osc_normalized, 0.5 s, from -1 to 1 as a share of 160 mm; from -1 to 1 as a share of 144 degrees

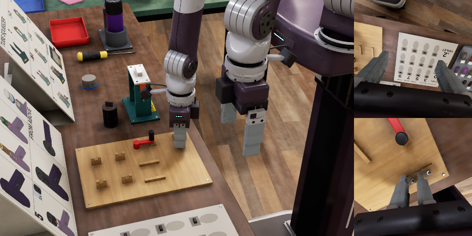R 377 37 20, 0 -1 -100, -36 -93 1, 20. L 356 332 250, 0 0 -100, 0 100 0, 94. Base. Camera 664 967 767, -23 -79 -57, -96 29 0

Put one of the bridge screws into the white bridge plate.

[0.000, -0.001, 0.008, 0.000, 0.000, 0.000, 1.00, 0.000, 0.000, 0.000, 0.000, 0.000, 0.000, -1.00, 0.000, 0.000, 0.000]
